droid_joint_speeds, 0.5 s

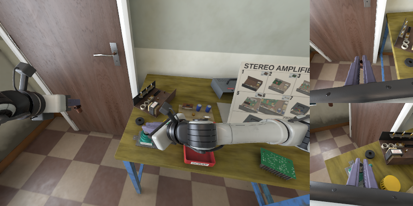R joints 57 46 -79 135 -157 65 58, 451 -42 901, 63 44 -64, 57 -82 0, 10. L joints 42 49 -33 125 -141 82 40, 559 228 989, 74 -12 -66, -16 -99 0, 9. Torso joints 342. Base. Head -11 43. Camera 151 -16 1316, 72 -14 -68, -19 -98 0

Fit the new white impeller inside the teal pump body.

[-0.05, 0.00, -0.02, -0.03, -0.07, -0.04, 0.00, 1.00, 0.00, 0.00, 0.00, 0.00, 0.00, 0.00, 0.00, 1.00, 0.000, 0.000, 0.000, 0.000, 0.00, 0.00]
